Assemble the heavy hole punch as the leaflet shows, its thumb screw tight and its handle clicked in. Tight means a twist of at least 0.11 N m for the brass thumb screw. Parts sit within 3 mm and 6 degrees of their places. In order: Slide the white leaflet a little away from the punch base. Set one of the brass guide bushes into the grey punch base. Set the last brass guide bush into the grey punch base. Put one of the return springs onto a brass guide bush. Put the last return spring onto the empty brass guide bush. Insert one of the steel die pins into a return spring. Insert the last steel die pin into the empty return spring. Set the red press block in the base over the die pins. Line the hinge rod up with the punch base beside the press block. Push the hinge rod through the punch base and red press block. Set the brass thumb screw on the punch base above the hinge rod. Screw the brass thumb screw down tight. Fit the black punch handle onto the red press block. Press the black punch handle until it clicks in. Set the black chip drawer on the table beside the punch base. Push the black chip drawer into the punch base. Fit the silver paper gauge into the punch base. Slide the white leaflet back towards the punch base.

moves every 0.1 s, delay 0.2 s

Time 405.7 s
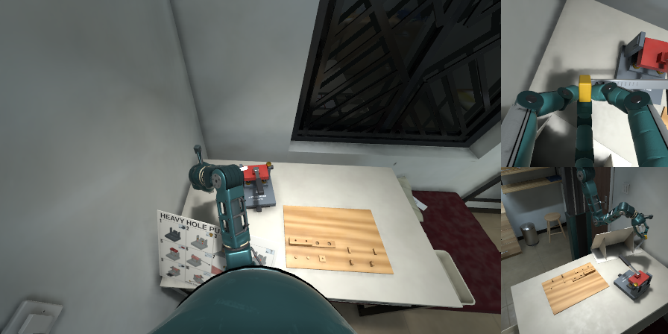C550 R459655359489588545596521482007t500486652i513507652m494503652e493644276 E504550

R477544508486505500500t501518490i480481484
R478545507487505499500t501516491i482482486
R481546507488505498500t501516491i482482486m510494494
R487547506489504497500t501516491i482482486
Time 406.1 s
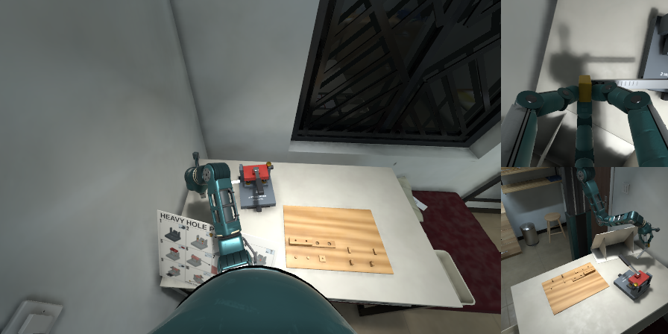C550 R450674362491596525594517471006t500487651i513507652m495503651e488640283 E504550

R493548505490504497500t501516491i481482485
R501548504491504497500t501517491i481481485
R506544503492504497500t501517491i482481485
R507536503493503497500t501517491i482482486
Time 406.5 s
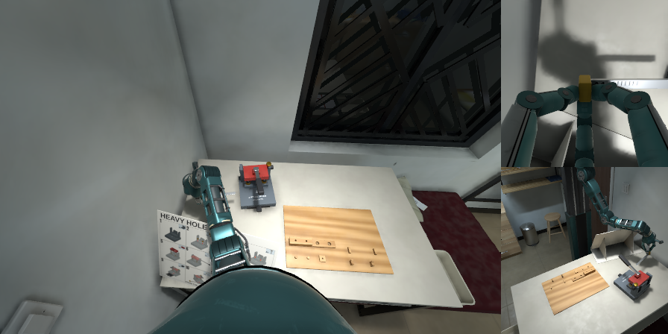C550 R445694364496600509593507463006t500486651i513507652m495503651e484635291 E504550

R505524502496502498500t501517490i482481485
R503512501498501499500t501517490i481481485
Rt501516491i482482486m509495495
Rt501512494i487486490m503498498
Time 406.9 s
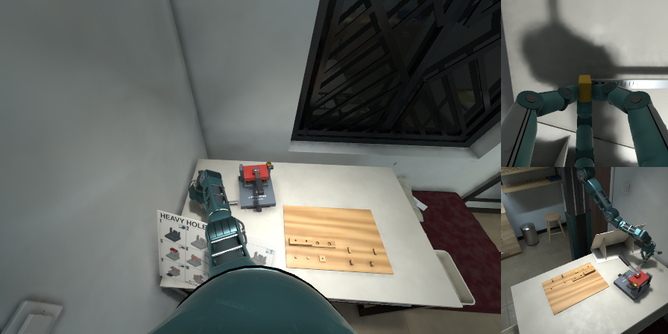C550 R447708364500600499591500459006t500486651i513507652m495503651e482628298 E504550

Rt501512494i487485490
Rt501513493i485485489m504498498
Rt501514493i485485489
R501500499501500500500t501514493i485485489
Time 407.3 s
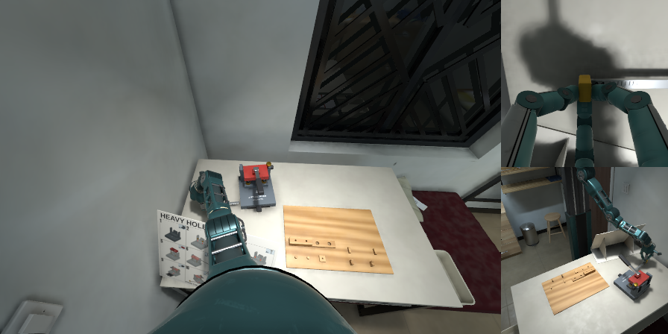C550 R447708365500600499591500459007t500486652i513507652m494503651e482628299 E504550

R502500499503500500500t501513493i485485489
R503500498504500500500t501514493i486485489
R503499498503501500500t501514493i486485489
R502499499502501500500t501514493i486485489
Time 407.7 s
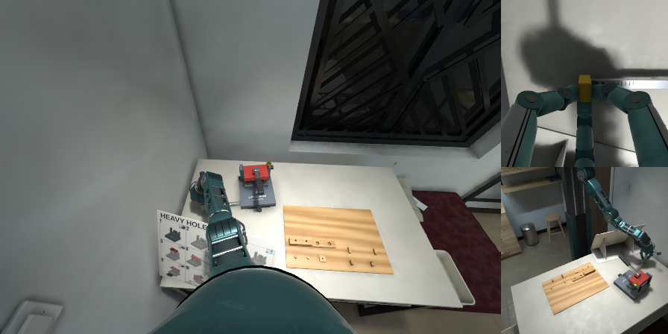C550 R448708364500600503591501459007t500486652i513507652m494503652e483631295 E504550

R501500500t501514493i486485489
Rt501514493i486485489
Rt501514493i486485489
Rt501514493i486485489
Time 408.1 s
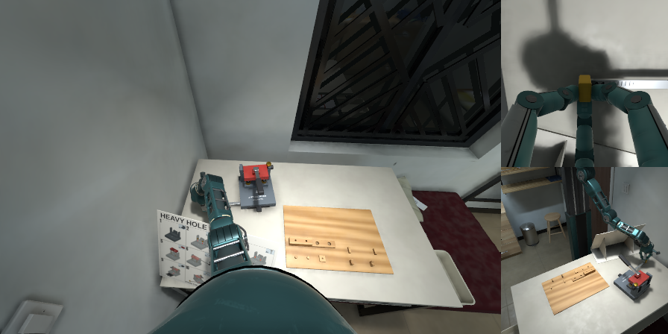C550 R449708364500600504591502458007t500486652i513507652m494503652e484633293 E504550

Rt501514493i486485489
R499500501t501514493i486485489
Rt501514492i486485489
R499500501t501514492i486485489
Rt501514492i486485489
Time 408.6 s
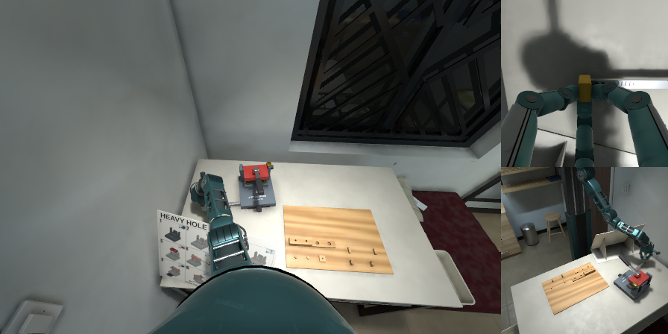C550 R448708364500600504591502458007t500486652i513507652m494503652e484632294 E504550

R501500501t501513493i485485489
R503500500t501513493i485485489
R505499500t501513493i485485489
R504500500t501513493i485485489
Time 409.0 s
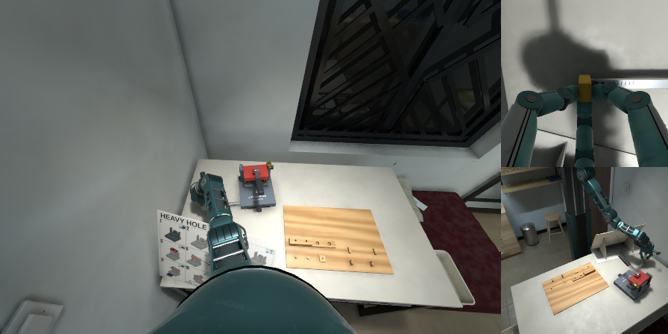C550 R449708364500600504591502458007t500486651i513507652m494503652e484632294 E504550

Rt501514493i485484489m505497497
Rt501515492i484483488m508496496
Rt501517490i482482485m510494494
Rt501518490i481481484m511494493
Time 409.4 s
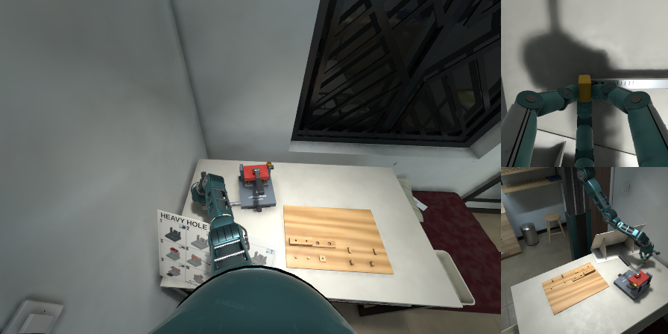C550 R450708364500600504591502458006t500486652i513507652m495503651e484632294 E504550

R500500500t501517490i481481484
R497500500t501517491i481481485
R496500500t501517491i482482486m510494494
Rt501514493i486484489m506497497
Rt501512494i488486491m503498498
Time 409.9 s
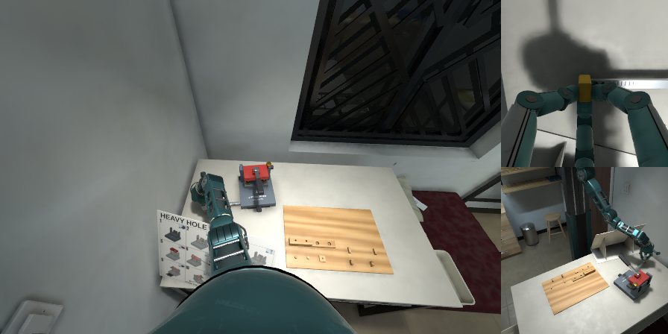C550 R448708364500600504591502458006t500486651i513507652m495503651e483632294 E504550

Rt501513493i486485490
Rt501514493i486485490
Rt501514493i486485489
Rt501514493i486485489
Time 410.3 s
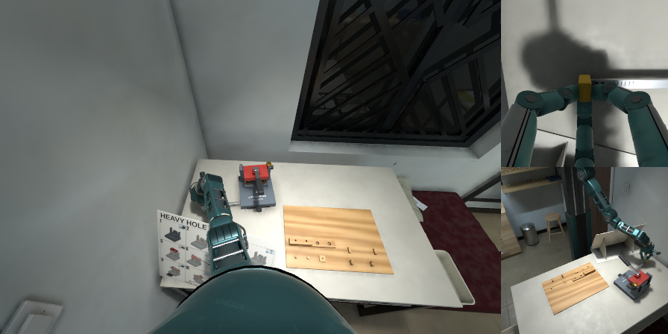C550 R448708364500600504591502458007t500486652i513507652m494503652e483632294 E504550

R500499500t501514493i486485489
R501498499t501514493i486485489
R501498499t501514493i486485489
Rt501514493i486485489
Rt501514493i486485489
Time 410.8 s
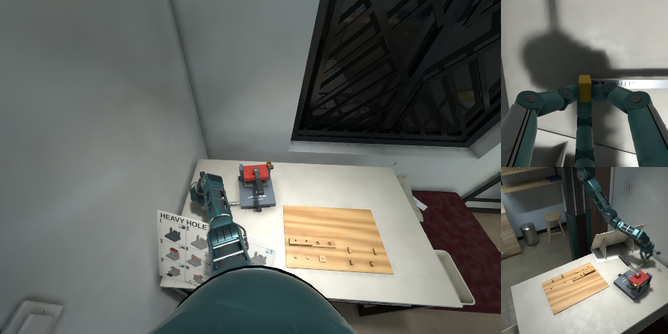C550 R448708364500600504591502458007t500486652i513507652m494503651e484632294 E504550

R501499501t501514493i486485489
R503499501t501514493i486485489
R504500500t501514493i486485489
R504500500t501514493i486485489
R503500500t501515492i485484488m506496497
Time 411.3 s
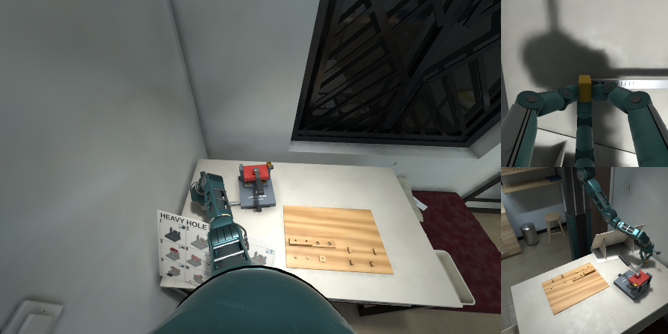C550 R449708364500600504591502458007t500486652i513507652m494503652e484633294 E504550

Rt501515492i483483487m509495495
Rt501517490i481482485m511494493
Rt501517490i481482484
R500501500t501517490i481482484
R497501500t501517491i481481485m510494494
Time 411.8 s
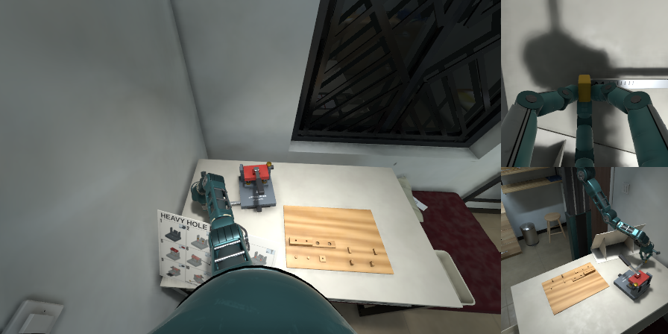C550 R450708364500600504591502458006t500486652i512507651m495503651e485633294 E504550

R496500500t501517490i483482486
Rt501514492i486484489m505497497
Rt501512494i488486491m503498498
Rt501512493i487485490
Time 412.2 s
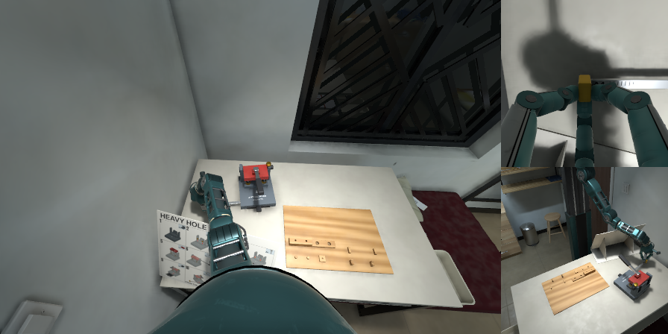C550 R448708364500600504591502458006t500486651i513507652m495503651e483632294 E504550

Rt501514493i486485490
Rt501514493i486485490
Rt501514493i486485490
Rt501514493i486485490
R501501500t501514493i486485490
Rt501514493i486485490
Rt501514493i486485490
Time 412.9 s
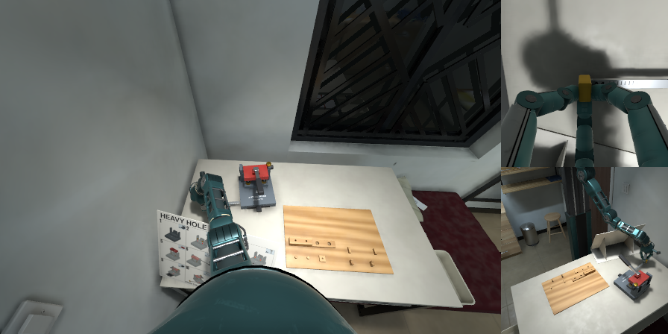C550 R448708364500600504591502458007t500486651i513507652m494503651e484632294 E504550

Rt501514493i486485489
R501500500t501514493i486485489
R503500500t501514493i486485490
R505500500t501514493i486485490
Rt501514493i486485490
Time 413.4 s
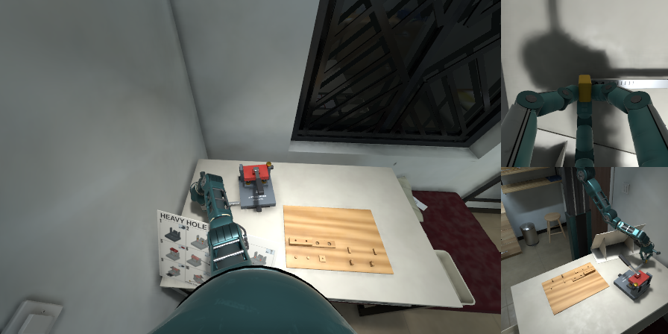C550 R449708364500600504591502458007t500486652i513507652m494503651e484632294 E504550

Rt501514492i485484488m506496497
Rt501517491i483483487m508495495
Rt501518490i481482485m511494494
Rt501517490i481482484m510494493
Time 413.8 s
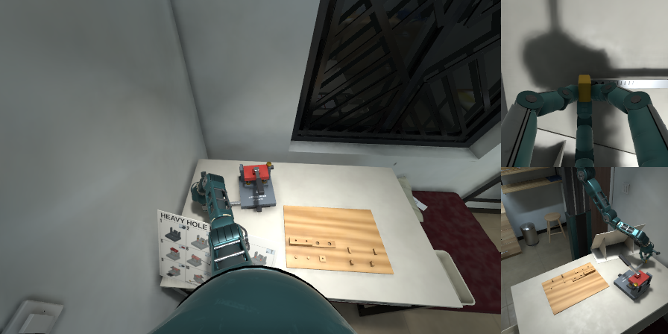C550 R450708364500600504591502458006t500486652i512507652m495503651e484633294 E504550

R500500500t501517491i481482485
R497500500t501517490i481481485m510494494
R496500500t501517490i483482486m509494494
Rt501514492i486484489m505497497
Rt501512494i488486491m503498498
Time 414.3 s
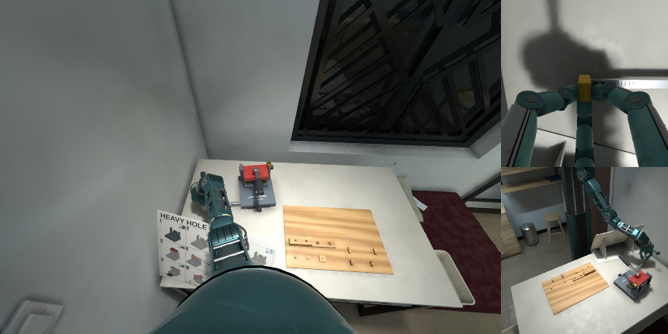C550 R448708364500600504591502458006t500486651i512507652m495503651e483632294 E504550

Rt501512493i487486490
Rt501514493i486485490m504497498
Rt501514493i486485490m504497498
Rt501514493i486485490m504497498
Rt501514493i486485490
R501499500t501514493i486485490
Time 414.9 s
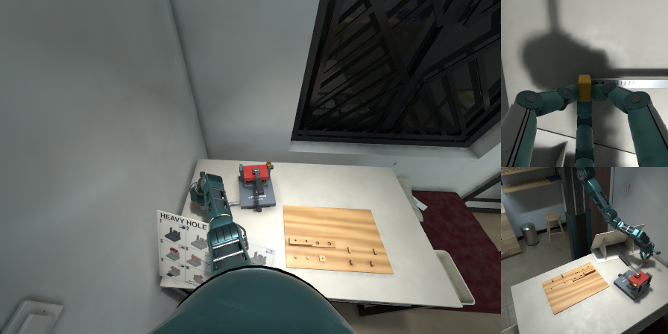C550 R448708364500600504591502458007t500486651i513507652m495503652e483632294 E504550

Rt501514493i486485490
R502499500t501514493i486485490
R503500500t501514493i486485490
R504500501t501514493i486485490
R503500501t501514492i486485489
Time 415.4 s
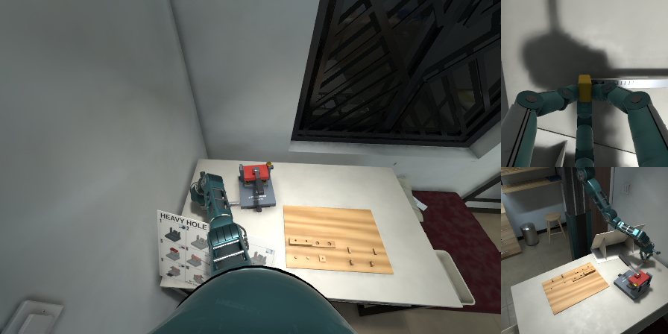C550 R449708364500600504591502458007t500486652i513507652m495503652e484633294 E504550

Rt501514492i486485489m505497497
Rt501516492i484484488m507495496
Rt501517490i482482486m509494494
R502500500t501517490i481482485m510493493
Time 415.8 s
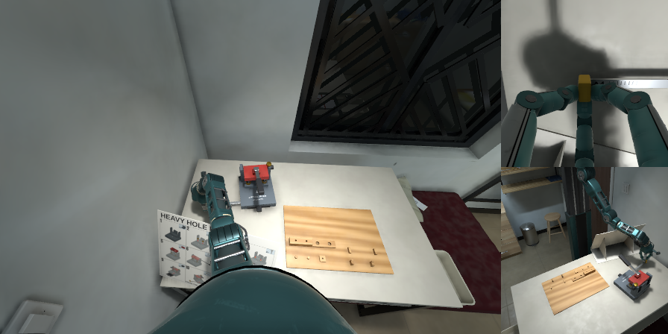C550 R450708364500600504591502458006t500486652i512507652m495503651e485632294 E504550

R500500500t501517491i481482485
R497500500t501517491i481482485
R496500500t501517491i483482486m509494495
Rt501512494i488486491m503497499
Rt501512494i488486491
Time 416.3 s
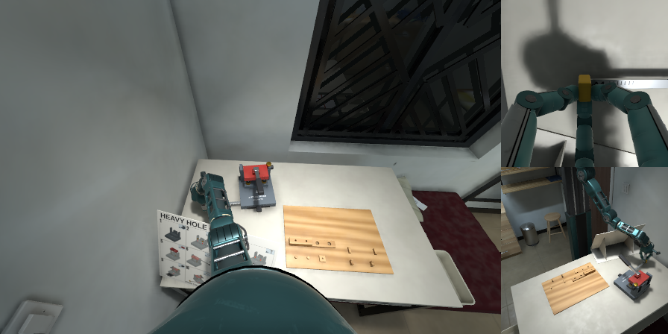C550 R448708364500600504591502458006t500486651i512507652m495503651e484632294 E504550

Rt501514493i486485490m503497498
Rt501514492i486485489m504497497
Rt501514492i486485489m504497497
Rt501514492i486485489m504497497
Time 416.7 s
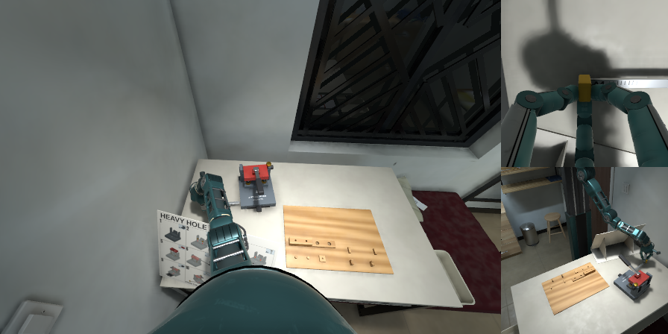C550 R448708364500600504591502458007t500486652i513507652m495503652e484632294 E504550

Rt501514493i486485490m504497498
R501499499t501514493i486485490m504497498
Rt501514493i486485490m504497498
R502499500t501514493i486485490m504497498
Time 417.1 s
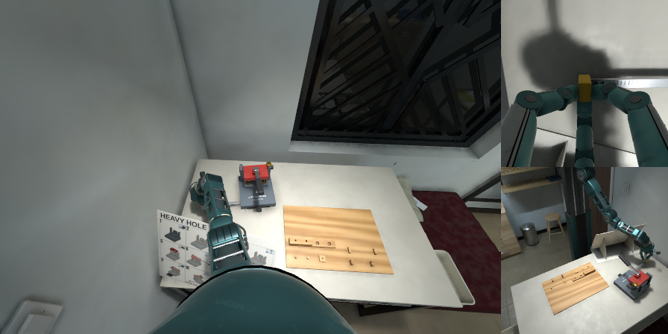C550 R448708364500600504591502458007t500486651i513507652m495503652e484632294 E504550

R503500501t501514492i486485489m504497497
R504500501t501514492i486485489m504497497
R503500500t501514492i486485489m504497497
Rt501514493i486485489m504496497
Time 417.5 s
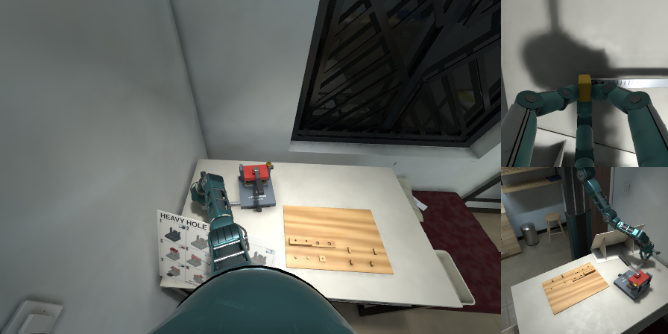C550 R449708364500600504591502458007t500486651i513507652m495503652e484633294 E504550

Rt501515492i484484488m507495496
Rt501517491i482482486m509494494
Rt501518491i481482485m510493494
R500500500t501517491i481482485m510493494
R497500500t501517491i481482485m509493494
R496500499t501516491i483482486m508494494
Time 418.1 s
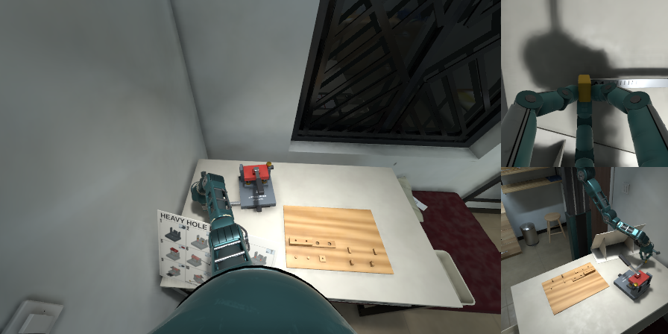C550 R450707364500600504591502458006t500486651i512507652m495503651e484633293 E504550

Rt501512494i488486491m503497498
Rt501513493i487486490m502497498
R500500500t501514493i486485490m503497498
Rt501514493i486485490m503497498
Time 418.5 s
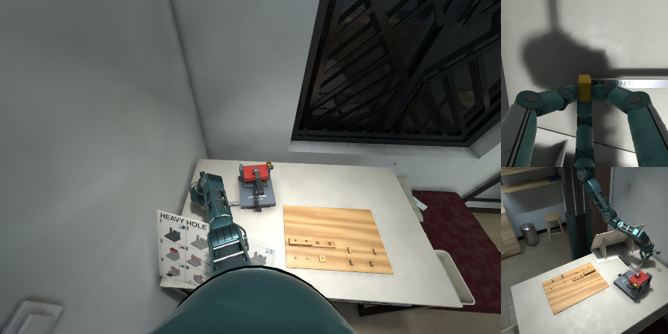C550 R448708364500600504591502458007t500486652i513507652m495503651e484633293 E504550

Rt501514493i486485490m503496498
Rt501514493i486485490m503496498
R500499500t501514493i486485490m503496498
R500498501t501514493i486485490m504496498
Rt501514492i486485489m504496497
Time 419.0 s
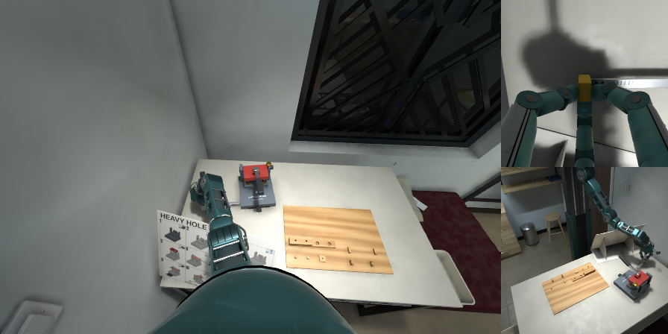C550 R448708364500600504591502458007t500486652i513507652m495503652e484633293 E504550

Rt501514492i486485489m504496497
R501500500t501514492i486485489m503496497
R502500500t501514493i486485490m503496498
R503500500t501514493i486485490m503496498
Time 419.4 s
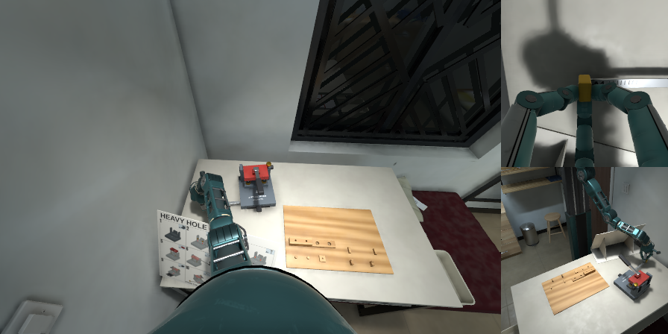C550 R448707364500600504591502458007t500486651i513507652m495503651e484632294 E504550

R504500500t501514493i486485490m503496498
R503500500t501514493i486485490m504496498
Rt501514493i486485490m504496498
Rt501514492i486485489m504496497
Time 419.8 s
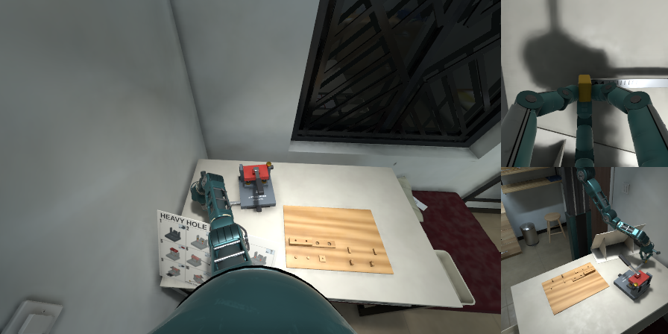C550 R450707364500600504591502458007t500486651i513507652m495503652e484633293 E504550

Rt501514492i486485489m503496497
Rt501514492i486485489m503496497
R501500500500499499500t501514493i486485490m503496498
R502502499501499498500t501514493i486485489m503496498
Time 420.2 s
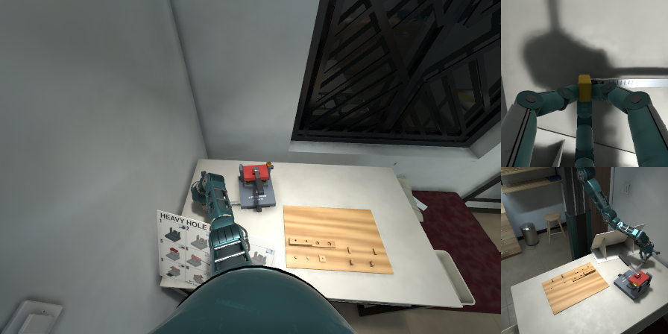C550 R450707364500600504591502458007t500486651i513507652m495503651e484633293 E504550

R503502499501499498500t501514493i486485489m503496498
R504501499t501514493i486485490m504496498
Rt501514493i486485490m504496498
Rt501514493i486485490m503496498
